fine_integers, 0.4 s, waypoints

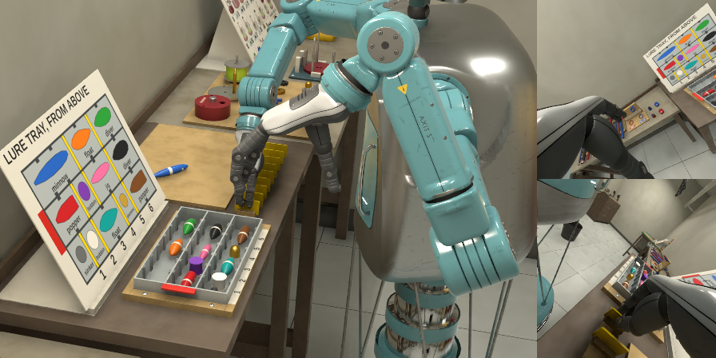R 361 -126 38, 2 9 -100, 20 98 9, 0, tips 15 39 125, 21 53 126, 4 54 125. L 309 475 389, 0 0 -100, -100 0 0, 96, tips 15 12 123, 21 -106 124, 4 -106 125. Base. Camera 352 1483 900, -2 -89 -45, -100 -1 5
36141,-12570,3814,3204,31108,1375,0,1497,3885,12462,2124,5328,12588,417,5424,12522,30866,47537,38880,22193,-22235,37,9600,1513,1197,12310,2121,-10565,12424,411,-10619,12530,0,0,0

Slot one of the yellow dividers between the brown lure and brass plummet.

36153,-12595,4064,3209,31109,1374,0,1599,5058,12014,2073,4626,12237,414,5107,12336,30870,47531,38882,22193,-22233,37,9600,1513,1197,12310,2121,-10565,12424,411,-10619,12530,11,-19,2
